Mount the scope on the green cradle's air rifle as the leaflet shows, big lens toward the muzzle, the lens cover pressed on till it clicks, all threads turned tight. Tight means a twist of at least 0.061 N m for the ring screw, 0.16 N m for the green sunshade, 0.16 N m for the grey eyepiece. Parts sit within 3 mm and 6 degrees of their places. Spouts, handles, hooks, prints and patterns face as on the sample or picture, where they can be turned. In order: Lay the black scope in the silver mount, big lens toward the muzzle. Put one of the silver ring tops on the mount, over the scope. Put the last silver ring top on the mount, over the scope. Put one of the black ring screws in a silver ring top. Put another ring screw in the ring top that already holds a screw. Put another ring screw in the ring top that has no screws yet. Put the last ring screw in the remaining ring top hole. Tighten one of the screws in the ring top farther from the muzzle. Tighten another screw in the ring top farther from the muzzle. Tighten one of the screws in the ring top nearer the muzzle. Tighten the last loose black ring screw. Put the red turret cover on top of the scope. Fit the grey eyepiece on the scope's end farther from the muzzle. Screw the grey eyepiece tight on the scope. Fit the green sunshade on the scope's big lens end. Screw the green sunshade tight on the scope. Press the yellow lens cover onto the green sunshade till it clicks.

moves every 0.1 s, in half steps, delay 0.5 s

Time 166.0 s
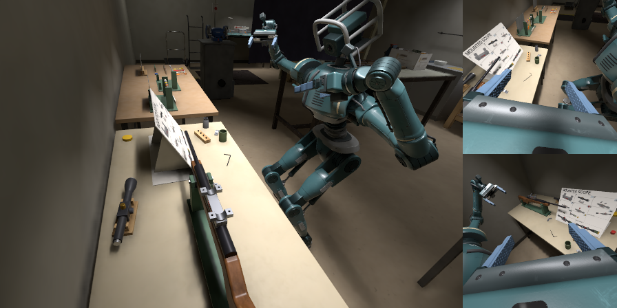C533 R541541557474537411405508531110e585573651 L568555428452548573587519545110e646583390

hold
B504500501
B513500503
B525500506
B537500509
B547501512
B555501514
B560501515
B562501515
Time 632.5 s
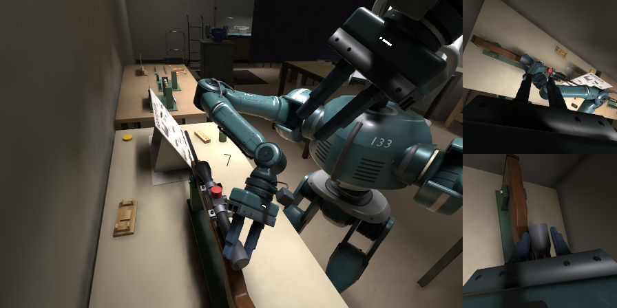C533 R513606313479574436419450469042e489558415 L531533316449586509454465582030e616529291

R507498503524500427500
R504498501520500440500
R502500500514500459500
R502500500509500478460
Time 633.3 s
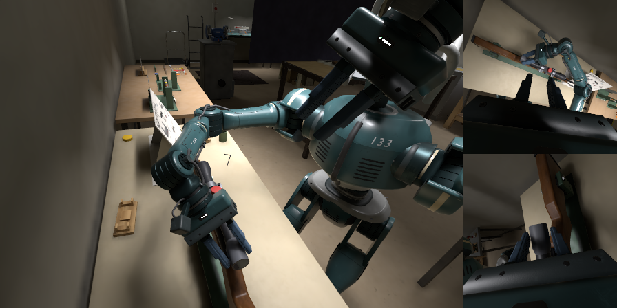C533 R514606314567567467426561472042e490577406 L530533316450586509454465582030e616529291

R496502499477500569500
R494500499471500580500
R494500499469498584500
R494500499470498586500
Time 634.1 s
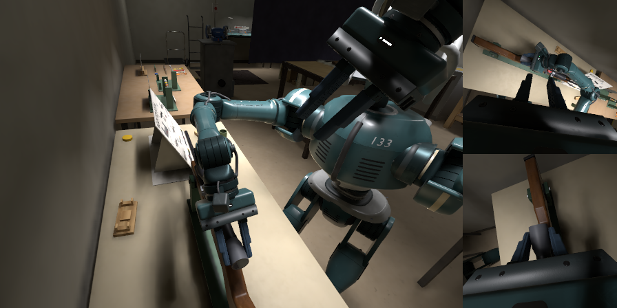C533 R513607313514584448406495466036e488564415 L530533316450586509454465582030e616529291

R500496500485498545500
R500500500491498530500
R500500500496500515500
hold
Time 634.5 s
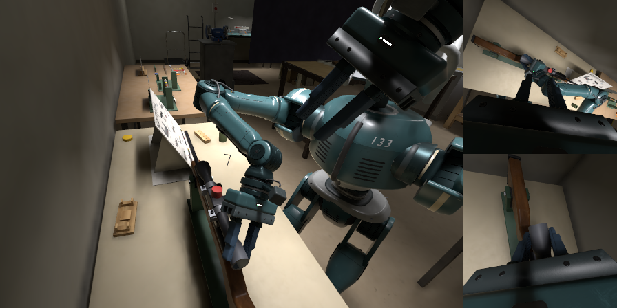C533 R512606313468565431428436473036e489558413 L530533316450586509454465582030e616529291

R500500500
hold
R500500500500500502513
hold
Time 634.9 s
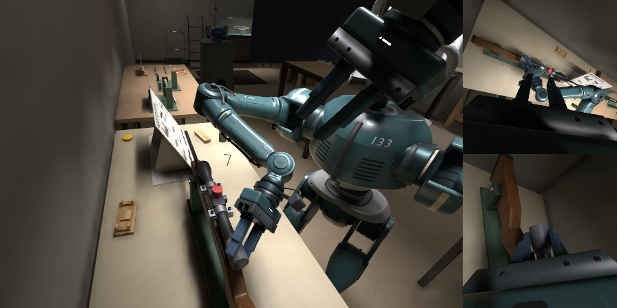C533 R512606313456550426444420479035e490560410 L530533316450586509454465582030e616529291

hold
hold
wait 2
R503496504
R506492511
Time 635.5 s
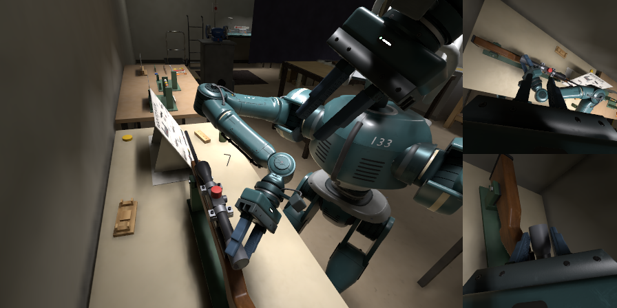C533 R513606313455550426445419479048e490560410 L531533316450586509454465582030e616529291

R511484520
R514476526500500498500
R515472530497500492500
R513468530494500487509
R504468526491500481500
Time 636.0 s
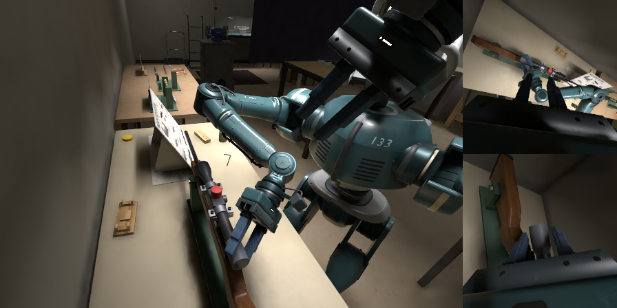C533 R513605314455550426445419479048e490559410 L530533316450586509454465582030e616529291

R495472519488500474500
R488474516485500470500e490508560
R486476514485500468500e492510562
R484476515486502466500e494514560
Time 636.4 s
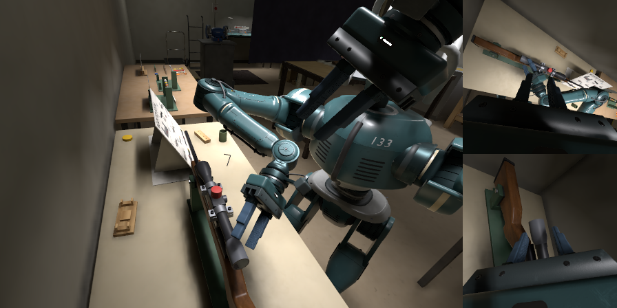C533 R516599320458550425441422481048e489557416 L530533316449586509454465582030e616529291

R483480517486502464500e498518559
R483480517488502463500
R485480519490502465500
R485482519490504465500
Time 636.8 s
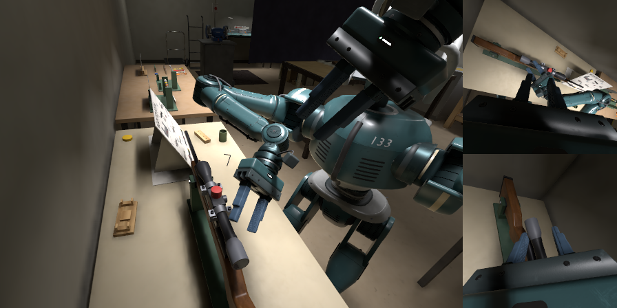C533 R514592324469550419425435489051e487559429 L530533316449586509454465582030e616529291

R483486521492504465500
R483488521494502463500
R484486523494502463500
R484488525496504464500
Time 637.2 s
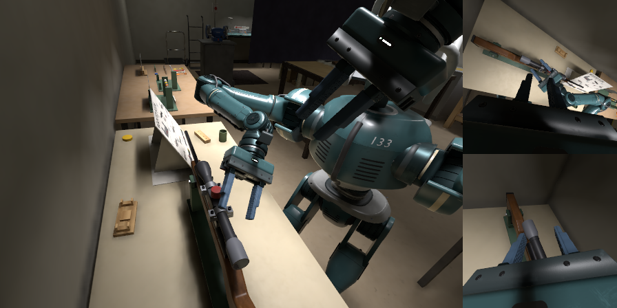C533 R511588328481550416410458495057e486562442 L530533316450586509454465582030e616529291

R484490525498504464500
R482494525498504464500
R482496527500504464500
R483494531502504463500
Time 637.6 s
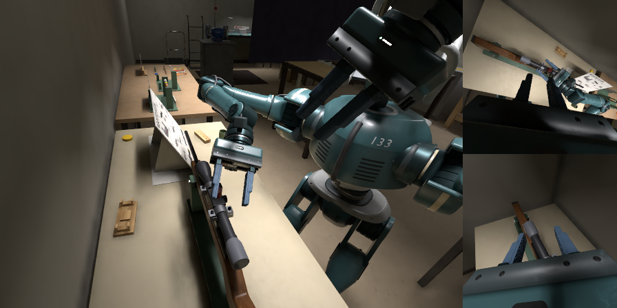C533 R507585333493549413401485499057e488565452 L530533316449586509454465582030e616529291

R483496531502504463500
R483498533504504463500
R484500535506504463500
R484500537508504464500
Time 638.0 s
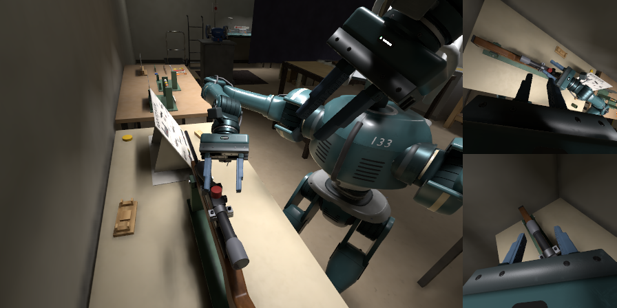C533 R503583339504549413401513503057e490568460 L530533316450586509454465582030e616529291

R484502537508504464500
R484502539508506464500
R484504541511506466500
R485504545513506465500
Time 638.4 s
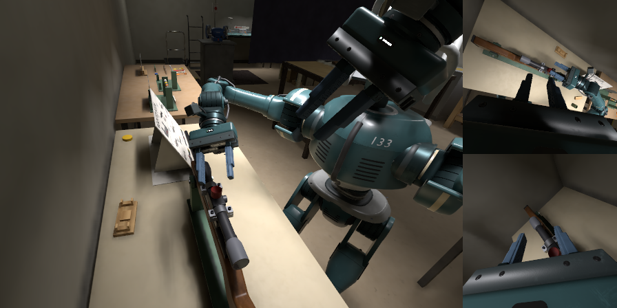C533 R499582346515549414409541507057e493570467 L530533316450586509454465582030e616529291

R485506547513506465500
R485508547515506467500
R486508549517508467500
R486508551517510467500
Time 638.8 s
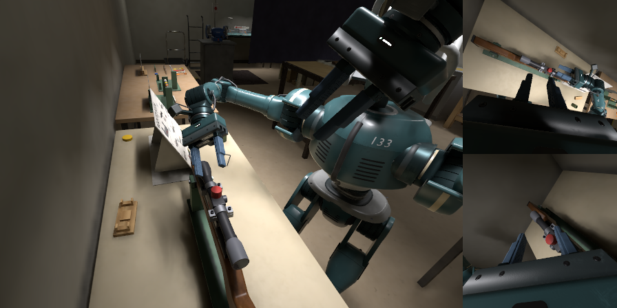C533 R495583355525550417423563514057e496572473 L530533316450586509454465582030e616529291

R487510555517510469500
R487510557517510471500
R487510557517510471500
R489512559519510470500
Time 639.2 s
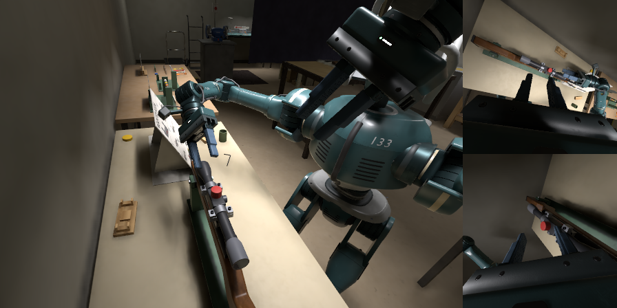C533 R492584366534551421443578526057e499573478 L530533316450586509454465582030e616529291

R490514562519512470500
R492514564520514472500
R493514566520514472500
R493514568522514472500
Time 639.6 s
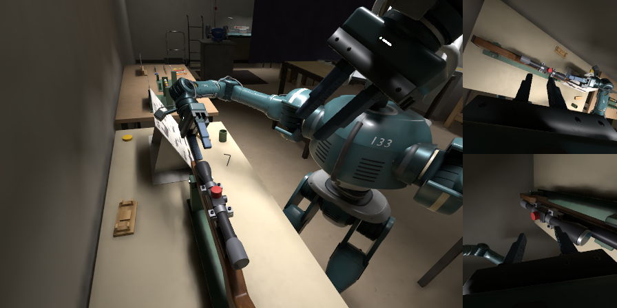C533 R489586378540553425466584541057e503574483 L530533316450586509454465582030e616529291

R495516568522516474500
R495516570520518476500e531510527 Le502500500
R498518573520518476500
R498518573520520476500
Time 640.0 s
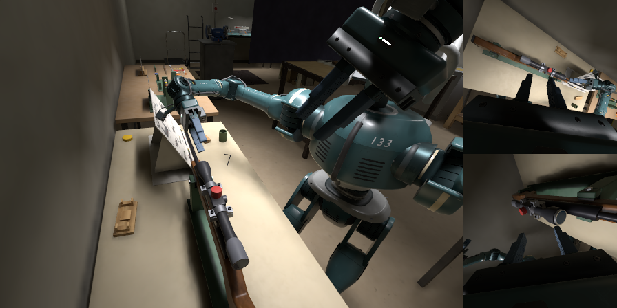C533 R487589393544555429489582556057e509574489 L530533316449586509454465582030e616529291

R498520575520520476500
R501520577521522478500
R503522577521524480500
R503522579521524480500
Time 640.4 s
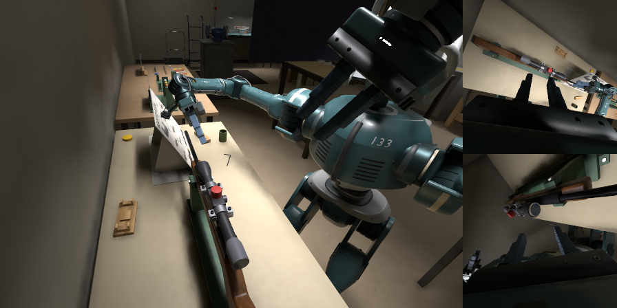C533 R486593408545557432513572569057e516576495 L530533316449586509454465582030e616529291

R503522581519524481500
R505524580517526481500e548502518
R507524582517526483500e546502519
R508526584517528483500e545496517
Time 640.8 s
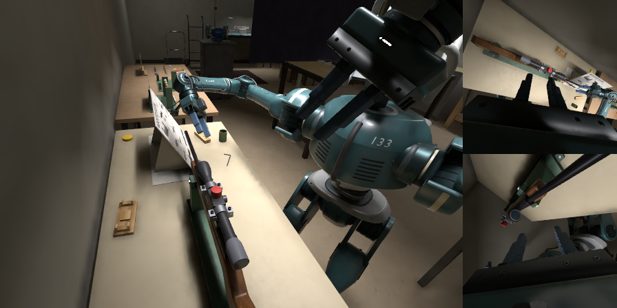C533 R486597425543561433537556574057e525576501 L530533316450586509454465582030e616529291

R508528584515530483500e549492516
R510528584516530485500e547490513
R512528585516530485500e544492511
R512530587514532488500
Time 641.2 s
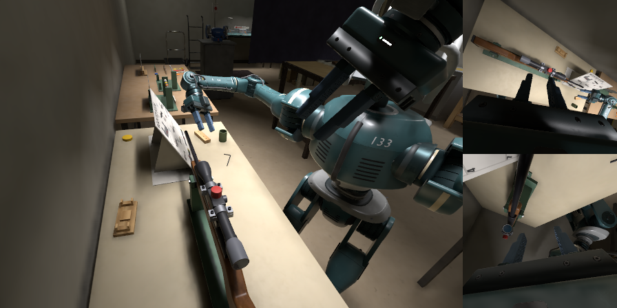C533 R487602444539564434558539571057e536576506 L530533316450586509454465582030e616529291

R512532587512532488500
R512534587510532488500
R514534587511534490500
R517536588511536490500e539502504
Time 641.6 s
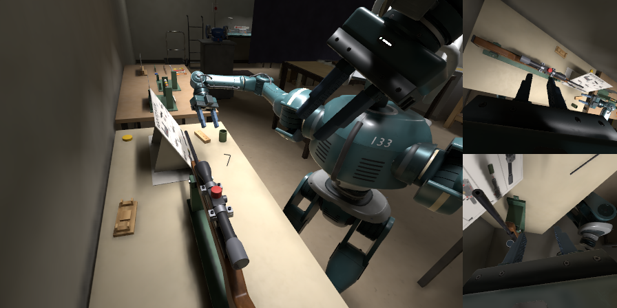C533 R489608462531568433578522559057e546574509 L530533316450586509454465582030e616529291

R517536590509534492500
R517540590507534493500
R517540590507536493500
R519540590507536495500
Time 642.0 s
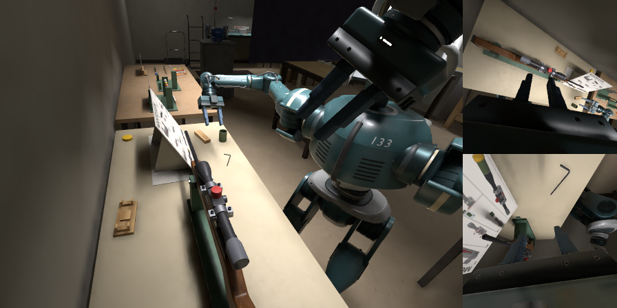C533 R491616482520571433592511538057e555572510 L530533316450586509454465582030e616529291

R521542590505536495500e514518500
R518540582504534497500
R516532570504528497500
R510522549502518500500
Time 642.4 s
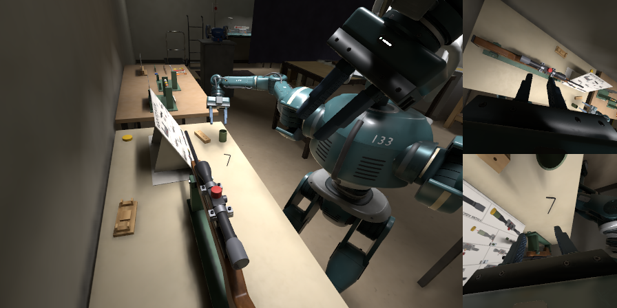C533 R495624502506574433599503512057e561573511 L530533316450586509454465582030e617528291

R507514527502512500500
R502508512
R501502504
hold
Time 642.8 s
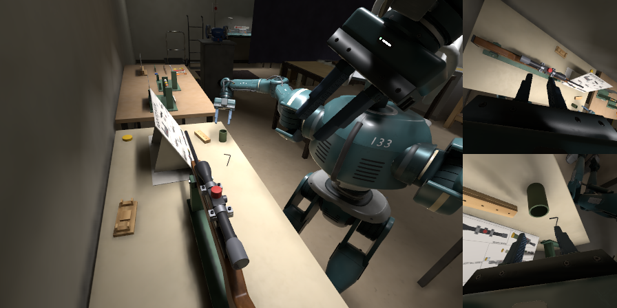C533 R499633521491576436599501487057e563577511 L530533317449586509454465582030e616529291

hold
hold
R502506498
R503514495
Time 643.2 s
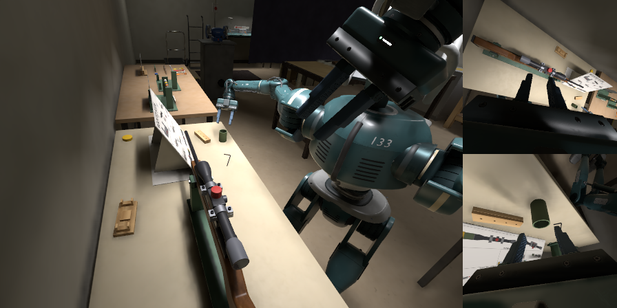C533 R500635524488577437598501481057e563578511 L530533316450586509454465582030e616529291

R503526491
R502534486
R501534484
R499532484
R497528484498500498500
R496524487
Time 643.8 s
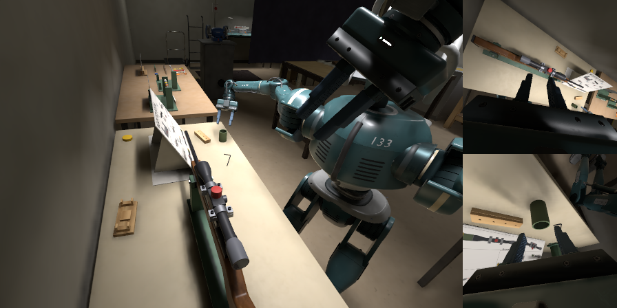C533 R500637524488577437598501482057e563579511 L530533316450586509454465582030e616529291

R498516490
R499510494
hold
hold
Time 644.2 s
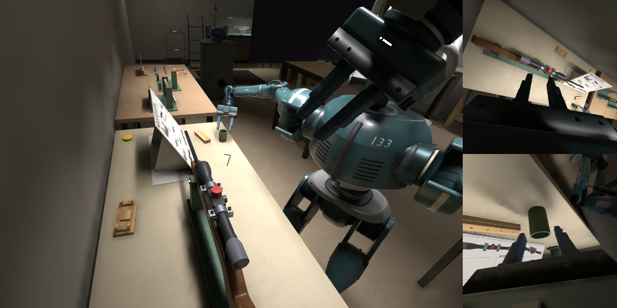C533 R501644520488577437598500482057e564582510 L530533316450586509454465582030e616529291

R500500500500500500460
R500500500500500500460
R500500500500500500460
R500500500500500500460
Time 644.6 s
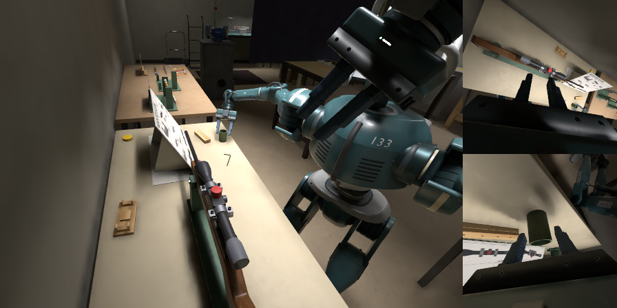C533 R500647518488576436598500482057e564583510 L531533316449586509454465582030e616529291

R500500500500500500490
R500500500500500500490
R500500500500500500490
hold
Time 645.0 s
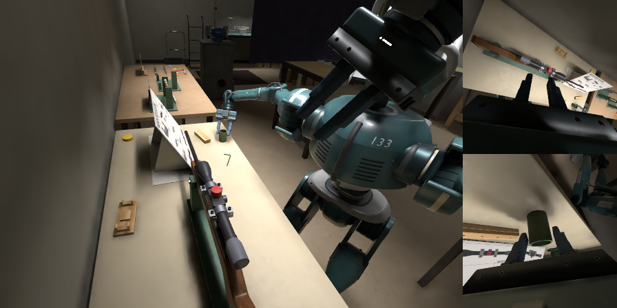C533 R500647518488576436598500482043e564583510 L530533316450586509454465582030e616529291

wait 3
R500494500
R500486500
R500474498e512492498
R495464495500498502500
R486452486501492504500
R473442474501486504500
R459436460503480506500
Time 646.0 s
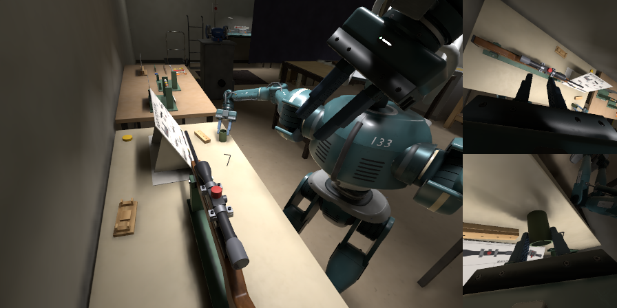C533 R500647518488576436598500482042e564582510 L530533316450586509454465582030e616529291

R449436450501474508500
R446436440500468510500e457486499
R445438436500468512500e457488497
R447440434500468512500e451490496
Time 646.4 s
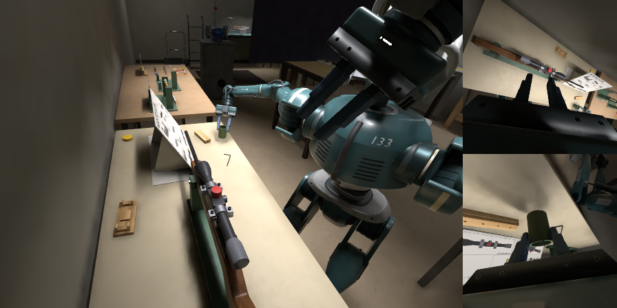C533 R498637516489576436599502486042e564578511 L531533316450586509454465582030e616529291

R448440430500466512500
R449444427498466512500
R455448424496466513500
R457452424494466515500
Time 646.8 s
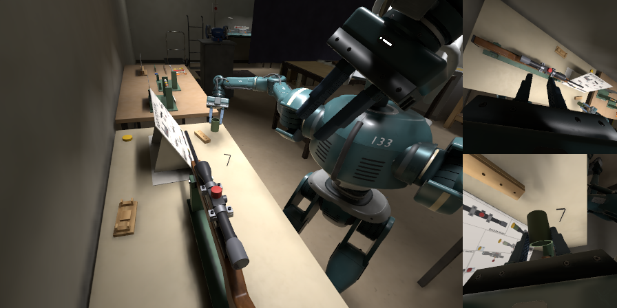C533 R487623504498577436599508507042e556573510 L530533316450586509454465582030e616529291

R461454423494466515500e449508484
R465458421494468515500
R469460420494468515500
R473462419492466515500
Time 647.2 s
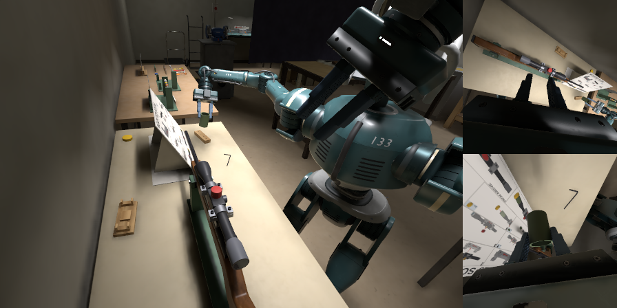C533 R475610488508577436593518532042e544571508 L530533316450586509454465582030e616529291

R474464419490468516500
R478466416491468518500
R482468416491468518500
R486470415491470518500
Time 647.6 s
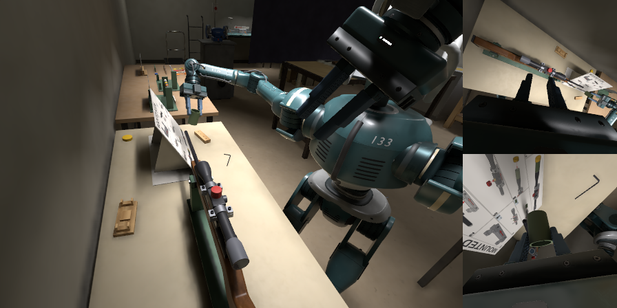C533 R467601471515576436579529554042e531571504 L530533317450586509454465582030e617528291

R488472415489470518500
R492474414489470518500
R496474414489470518500
R498476415489472520500
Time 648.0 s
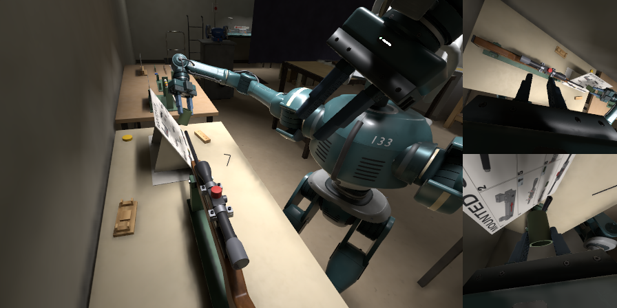C533 R462593452522574437558542570042e520572498 L530533316450586509454465582030e617528291

R500476415487472520500
R504476414487472520500
R506478414487472522500
R508478416487474522500
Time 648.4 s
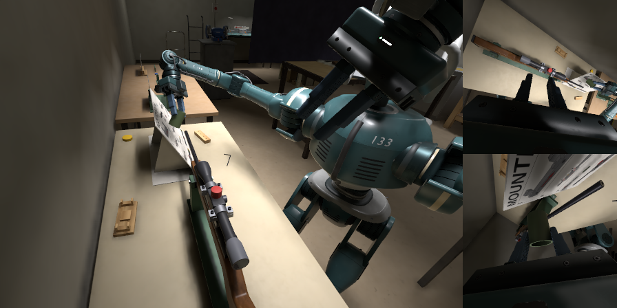C533 R460587433528572437534554577042e510572491 L530533316450586509454465582030e617528291

R512478415487474522500
R514480415487474522500
R517482416487474522500
R519482418488474524500
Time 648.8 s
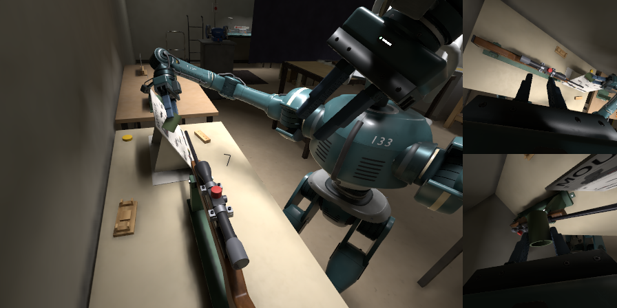C533 R461581414531571437507565576042e502573482 L530533316450586509454465582030e616528291

R521482419488476524500
R521484419488476524500e481492459
R523484419488476526500e481488457
R525486421488478526500
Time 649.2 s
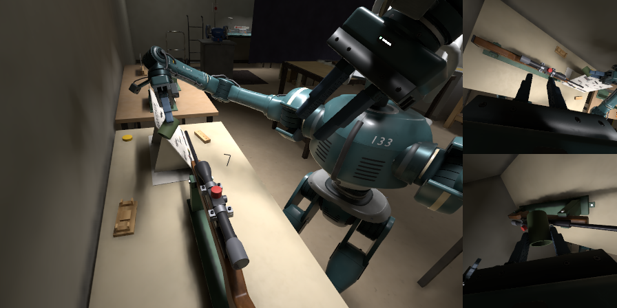C533 R463577395531570436481571568042e496573473 L530533316450586509454465582030e616528291

R528488422488478526500
R530490424490478528500
R530490424490478528500
R530492426490478528500
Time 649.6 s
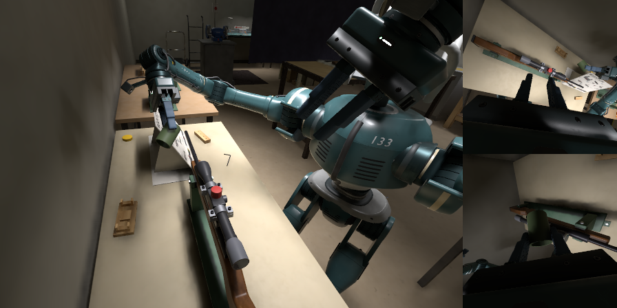C533 R468573377531570436455570555042e491571463 L530533316450586509454465582030e616529291

R533496430490478528500
R533498432491480530500
R533500432491480530500
R536502433493480530500
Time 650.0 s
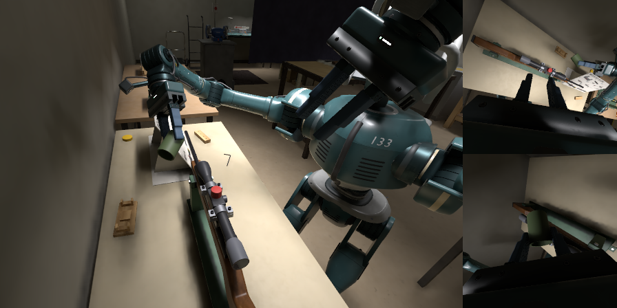C533 R475571359527571435432562540042e487570452 L530533316450586509454465582030e616529291

R534506436493482532500
R534508438493482532500
R537512439495482531500e501488459
R535516442495484533500
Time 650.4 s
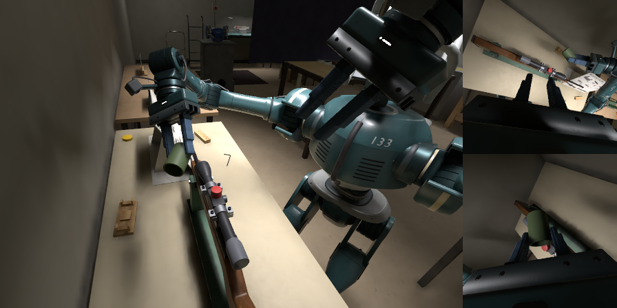C533 R482570344522572434415547523042e486569441 L530533316450586509454465582030e616529291

R535520444495484533500
R533520452497486529500
R526518459498488525500
R518514473499492516500
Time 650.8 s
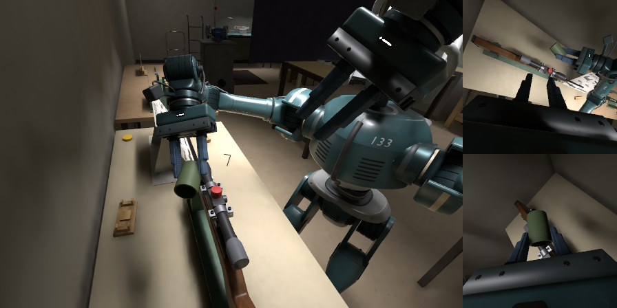C533 R490571329515573433404526507042e485567431 L530533316450586509454465582030e616529291

R512508484500496510500
R505504493
hold
hold
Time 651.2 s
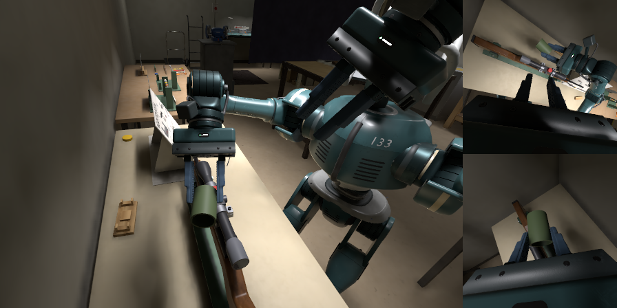C533 R498576318505574432400502495042e486566422 L530533316450586509454465582030e616529291

hold
B499498500
B498495500
B497491500
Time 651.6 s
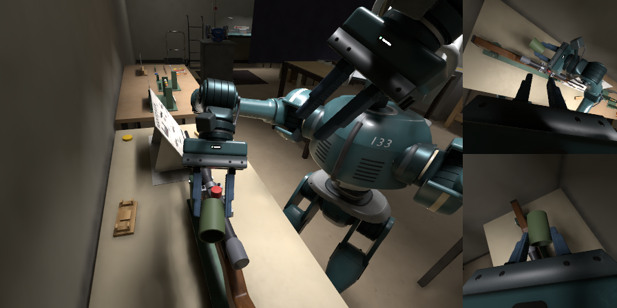C533 R500577314502574432400495492042e487566420 L530533316450586509454465582030e616529291

B495488500
B494485500
B492482500
B491479500
B490476500
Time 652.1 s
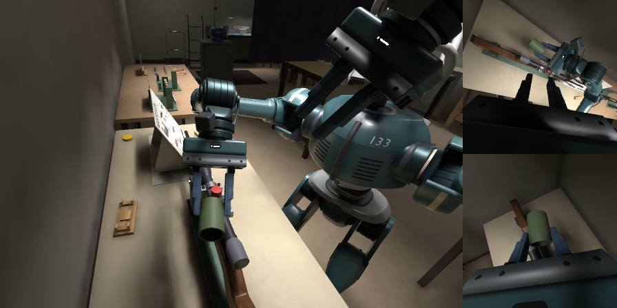C533 R499577316502574432400495492042e486566422 L530533318449586509454465582030e616529293

B489473500
B488470500
B487469500
B487467500
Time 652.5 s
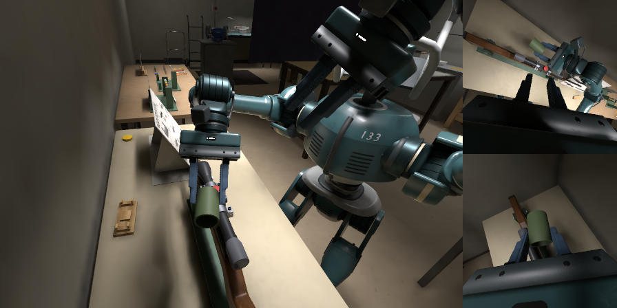C533 R496577324502574432400495492042e483566430 L527533326449586509454465582030e613529301

R500500500500498500500 B486465500
B485464500
B485464499
B485463499
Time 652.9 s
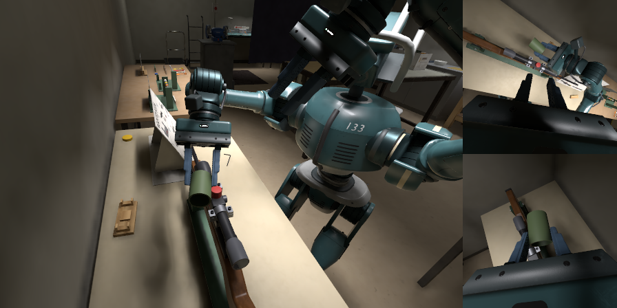C533 R491577338502574432400495492042e478566443 L522533340450586509454465582030e608529314

B485462500
B484461500
B484462500
B485463500
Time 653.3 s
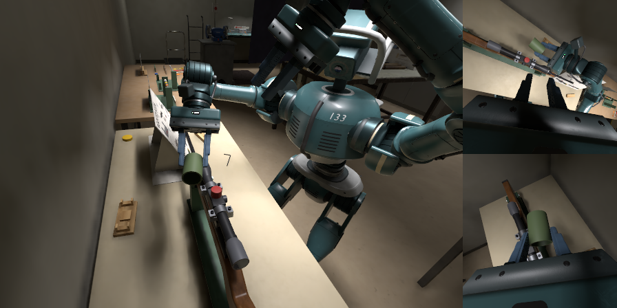C533 R485577354502574432400495492042e472566460 L516533356450586509455465582030e602529330

B486464500
B486465500
B486466500
B487468500
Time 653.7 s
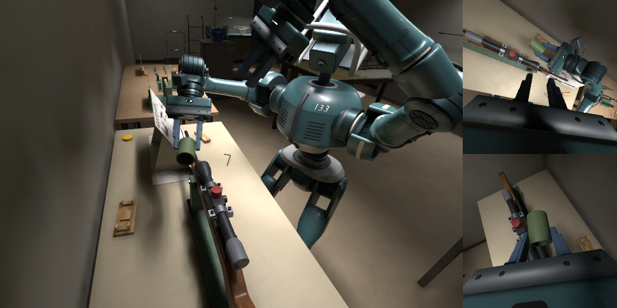C533 R479577371502574432400496492042e466566477 L509533373450586509455465582030e595529348

B488470500
B489473500
B490475500
B491478500
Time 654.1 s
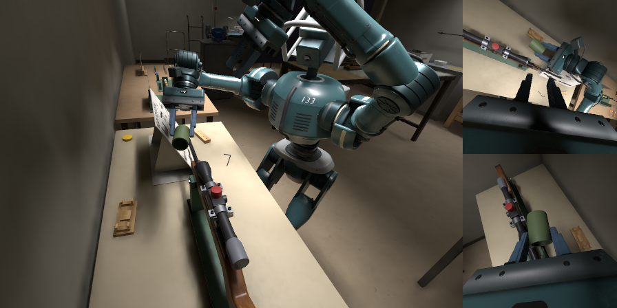C533 R473577387502574432400496492042e460566493 L503533389450586509455465582030e589529364

B492481500
B493484500
B494487500
B496490500
